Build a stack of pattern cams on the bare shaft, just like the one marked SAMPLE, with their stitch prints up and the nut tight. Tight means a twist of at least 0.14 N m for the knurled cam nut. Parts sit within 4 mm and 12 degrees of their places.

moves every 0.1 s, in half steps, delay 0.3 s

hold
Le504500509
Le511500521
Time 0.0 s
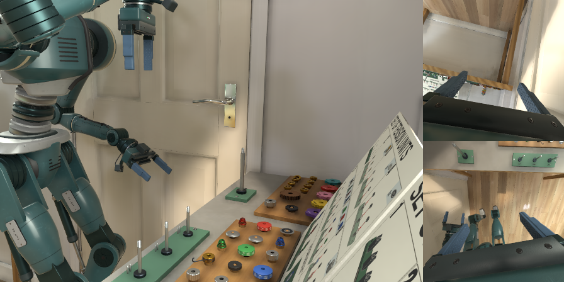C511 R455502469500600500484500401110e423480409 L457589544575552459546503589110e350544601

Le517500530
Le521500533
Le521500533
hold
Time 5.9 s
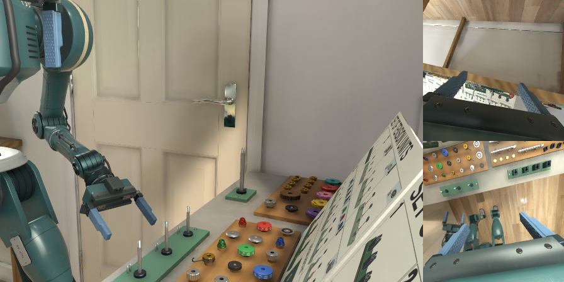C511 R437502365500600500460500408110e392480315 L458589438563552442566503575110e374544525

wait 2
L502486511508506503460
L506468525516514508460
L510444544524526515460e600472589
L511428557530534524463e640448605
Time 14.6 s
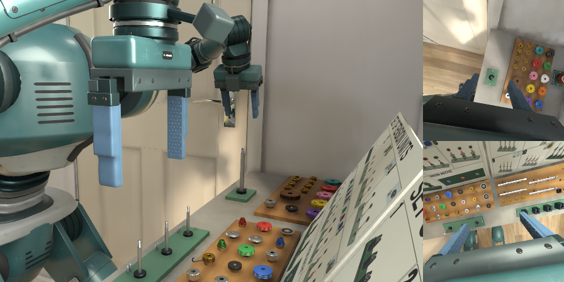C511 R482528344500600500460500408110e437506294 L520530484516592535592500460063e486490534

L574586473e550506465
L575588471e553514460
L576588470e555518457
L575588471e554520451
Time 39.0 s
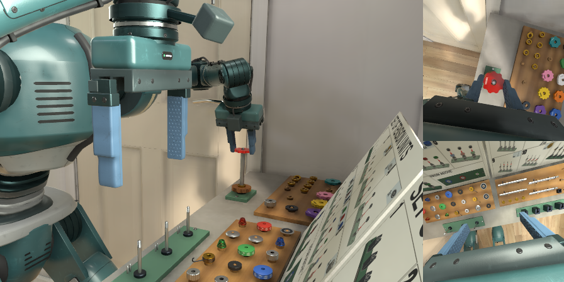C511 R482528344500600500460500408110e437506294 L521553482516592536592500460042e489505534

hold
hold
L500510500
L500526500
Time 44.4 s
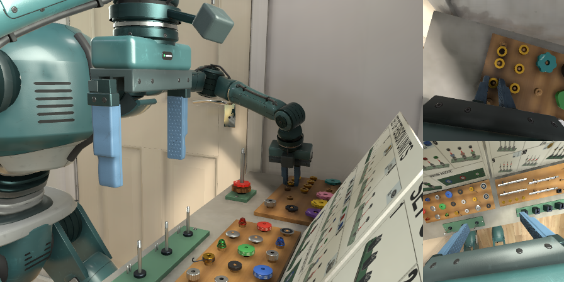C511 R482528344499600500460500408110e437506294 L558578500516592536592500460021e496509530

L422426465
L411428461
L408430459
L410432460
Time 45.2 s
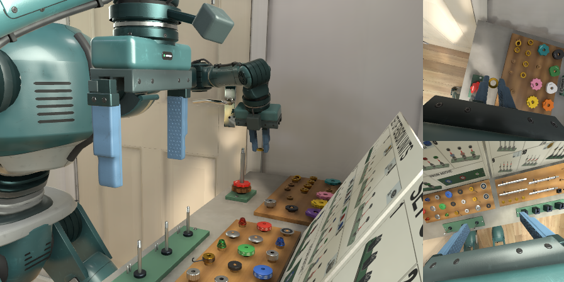C511 R482528344499600500460500408110e437506294 L529549486517592536591499460021e489506535

L487516494
L497510498
hold
L500502500
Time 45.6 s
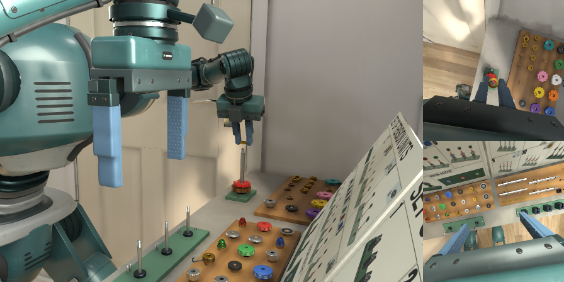C511 R482528344499600500460500408110e437506294 L521548483516592536592500460021e489505534

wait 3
L500502500
L498504499
L498508499
L500510500
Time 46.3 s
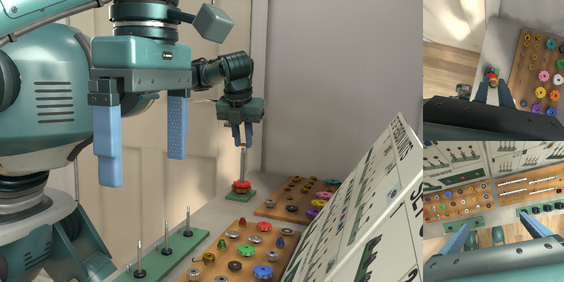C511 R482528344500600500460500408110e437506294 L521549483516592536592500460021e489505534

L500510500
L500510500
L500510500
L500512500
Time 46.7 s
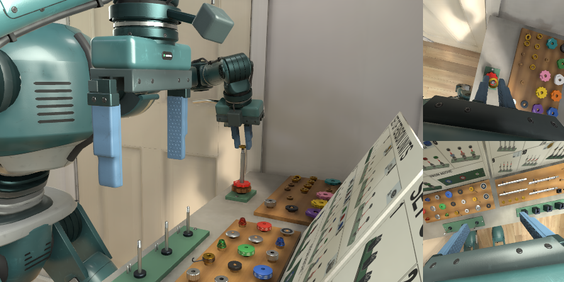C511 R482528344500600500460500408110e437506294 L521550483516592536592500460021e489506534

L500512500
L500510500
L500510500
L500510500
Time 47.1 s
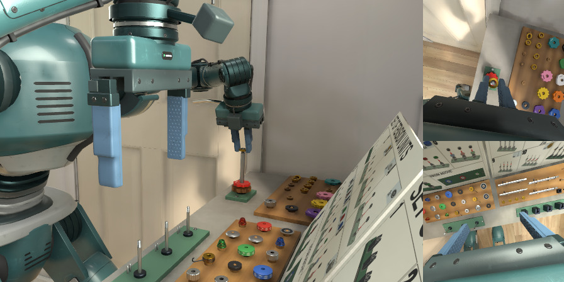C511 R482528344500600500460500408110e437506294 L521553483516592536592500460021e489506534

hold
hold
hold
L500518500
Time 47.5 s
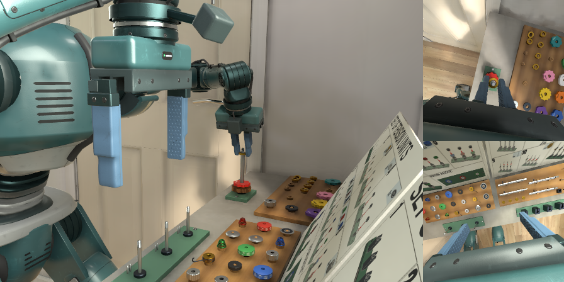C511 R482528344500600500460500408110e437506294 L521555483516592536592500460021e489506535

L500538500
L499558502
L500570500
L498564499
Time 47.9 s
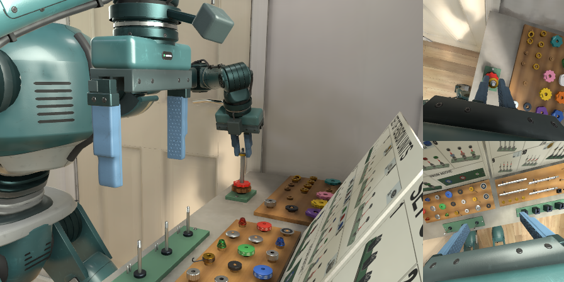C511 R482528344500600500460500408110e437506294 L521557483516592536592500460021e489507535

L498548499500502500515
L498524499500502500510
L500508500
hold
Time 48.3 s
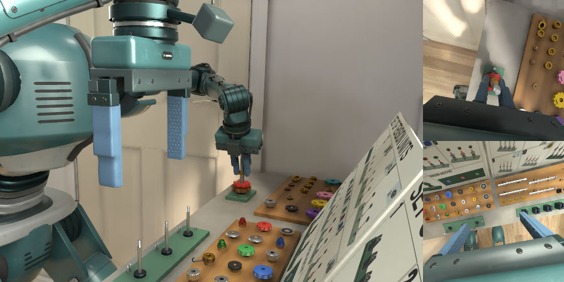C511 R482528344500600500460500408110e437506294 L521571483516592536591500460021e490509534

hold
hold
L500478500
L500454500
L500420500
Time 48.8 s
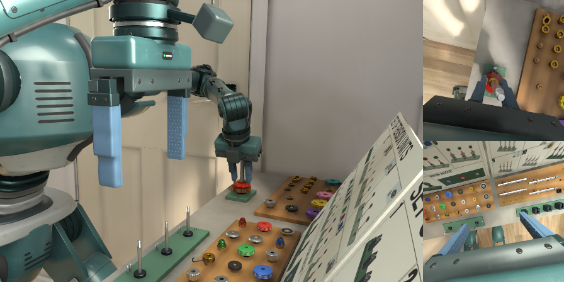C511 R482528344500600500460500408110e437506294 L521572483516592536591500459030e490509534

L501396498
L506394499
L515410498500506500526
L543454492500518500500e516486486
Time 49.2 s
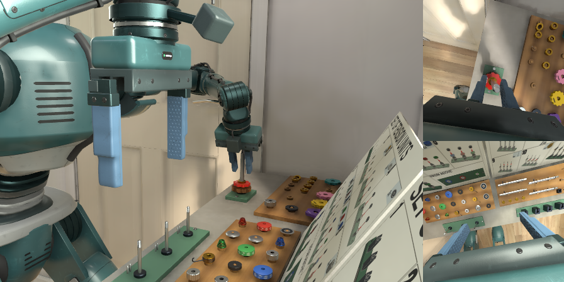C511 R482528344500600500460500408110e437506294 L521560483516592536591500459030e489507535

L574496483500532500500
L600526476500542500500
L614540473500550500500
L620544471500552500500
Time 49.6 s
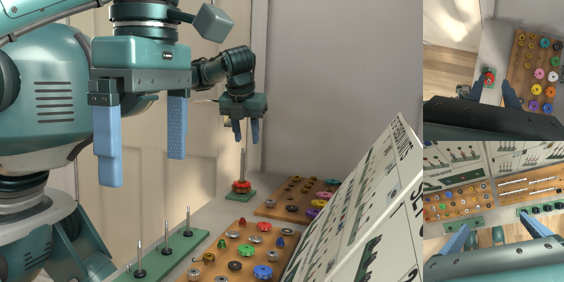C511 R482528344500600500460500408110e437505294 L527545481519592534587500451047e492504533

L621544472500554500500
L621544470499554497500
L621544470499554497500
L621544470499554497500
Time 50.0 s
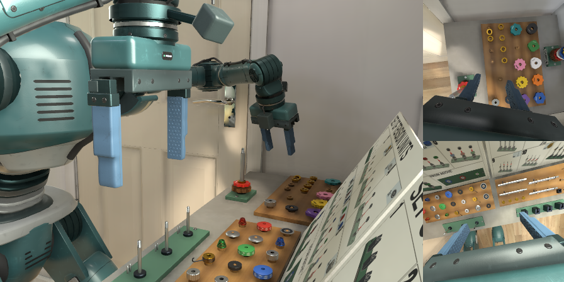C511 R482528344500600500460500408110e437505294 L551553476529592525565501424056e500506527

L617546472498552499500
L599552475498544499500
L577556480499534497500e532494461
L544546490499522497500e521488473
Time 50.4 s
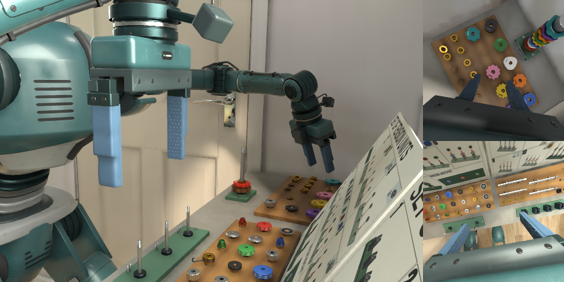C511 R482528344500600500460500408110e437505294 L579563469537592511528500404056e508509518

L518526497
L503516499
L500508500
L500504500
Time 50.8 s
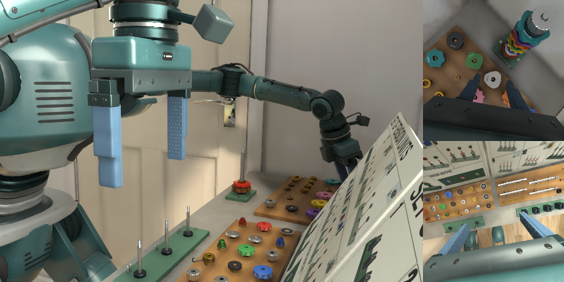C511 R482528344499600500460500408110e437506294 L590571466538592504511500401056e512509513

hold
hold
hold
L497514501
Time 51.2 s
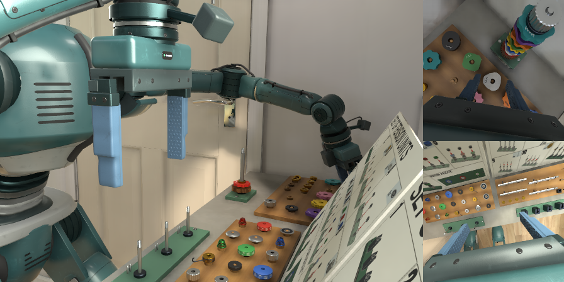C511 R482528344500600500460500408110e437506294 L590573466539592504511500401056e512509513

L497526501500498500500
L497532501
L500528500
L500518500
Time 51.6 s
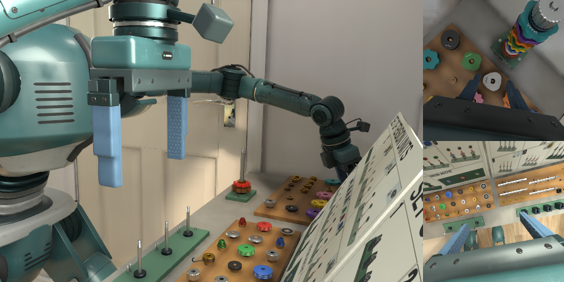C511 R482528344500600500460500408110e437506294 L589575466539592504512500401056e512510512

hold
hold
L500500500500500500475
hold
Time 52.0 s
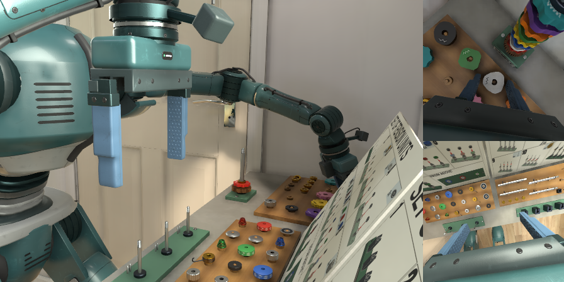C511 R482528344500600500460500408110e437506294 L589579466539592504512500401056e513511512

hold
hold
hold
hold
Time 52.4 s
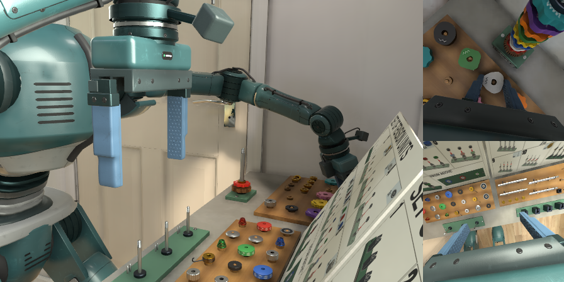C511 R482528344500600500460500408110e437506294 L589579466539592504512500401042e513511512

L498474499500498500500
L490446501500496500500
L460424510500482500500
L426420520502468501500
L396430527502454501500
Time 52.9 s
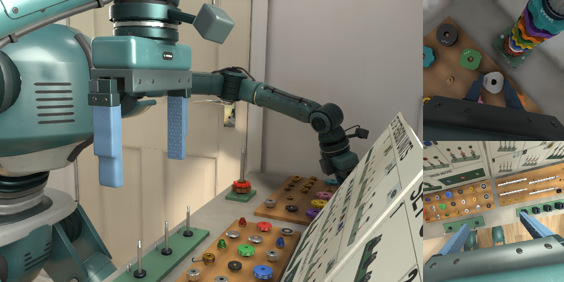C511 R482528344499600500460500408110e437506294 L588574466539592505513499401042e512510513

L378446532502446501500
L370456534502442501500
L368456533501442503500e460490537
L367456532501442503500e461488532
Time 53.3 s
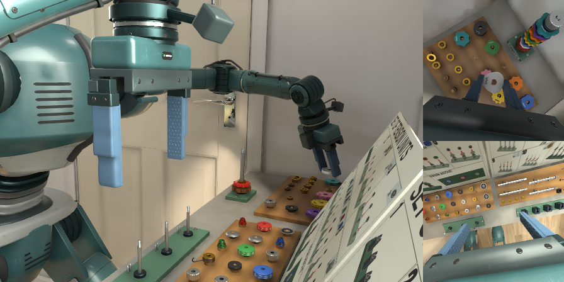C511 R482528344499600500460500408110e437506294 L568559471536592516542499409042e504506523

L367456532501442503500
L369458531501442503500
L380464529502446501500
L412488520503460502500
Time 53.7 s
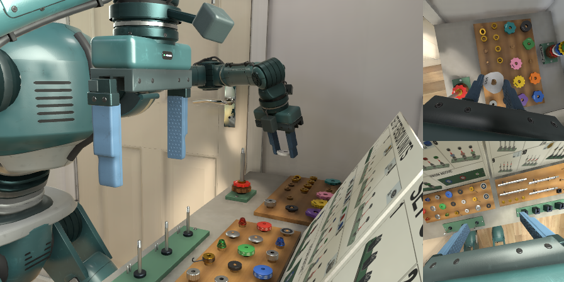C511 R482528344499600500460500408110e437506294 L541550478527592529575499434042e495504530

L445512513502476504500
L475520506
L492512502
hold
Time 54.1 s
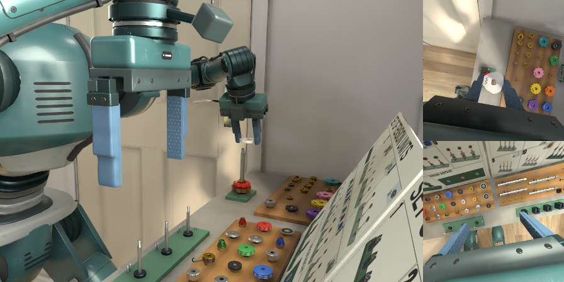C511 R482528344500600500460500408110e437506294 L522547482517592536591500458042e490505534

L500502500
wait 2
L500500500500498500500
L500502500
L500504500500498500500
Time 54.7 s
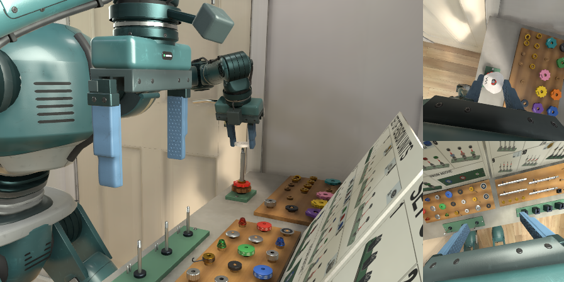C511 R482528344500600500460500408110e437506294 L521549482516592536591500459042e490505534

L500508500
L501510498
L500510500
L500510500
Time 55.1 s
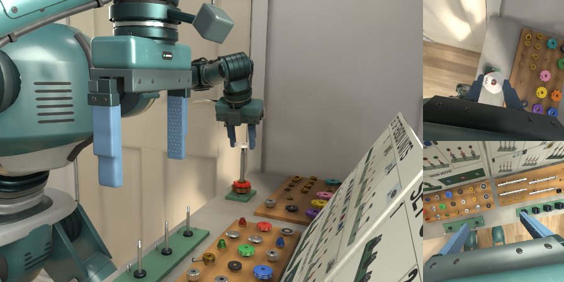C511 R482528344500600500460500408110e437506294 L521550482515592536592500460042e490505534

L498512499
L498512499
L500510500
L500510500
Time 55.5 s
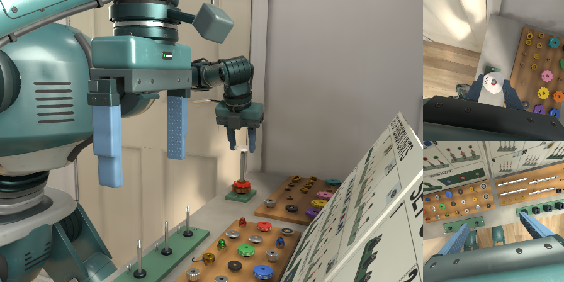C511 R482528344500600500460500408110e437506294 L521552482515592536592500460042e490506534

L500510500
L500510500
L500508500
hold
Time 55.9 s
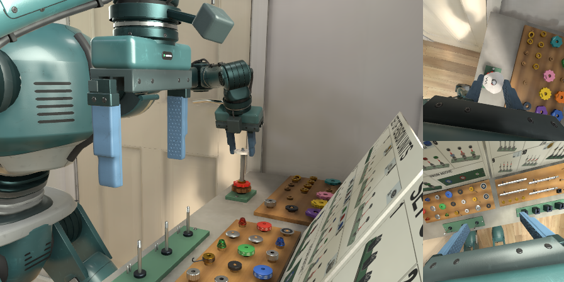C511 R482528344500600500460500408110e437506294 L521554482515592536592500460042e490506534

hold
hold
L500516500
L500536500
L499558502
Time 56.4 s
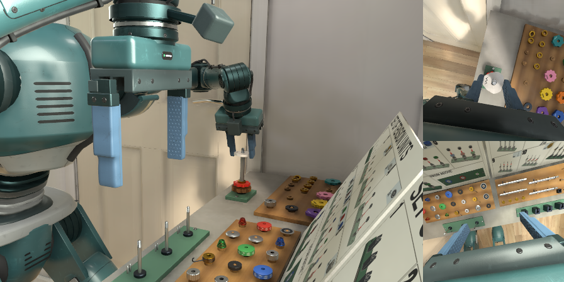C511 R482528344500600500460500408110e437506294 L521555482515592536592500460042e490506534

L497570501
L497564501
L497546501500498500514
L499524502500498500509
